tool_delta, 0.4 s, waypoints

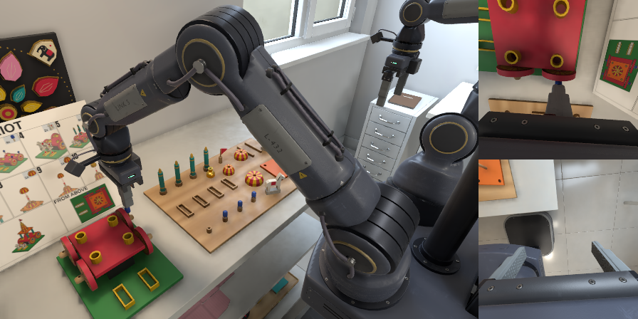R 443 338 829, 0 100 0, 71 0 71, 110. L -252 497 539, 0 100 1, -71 0 71, 0. Base. Camera 600, 1 57 82, 100 -3 0

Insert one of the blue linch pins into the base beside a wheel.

R500500500 L500499530500500500501 B500500500
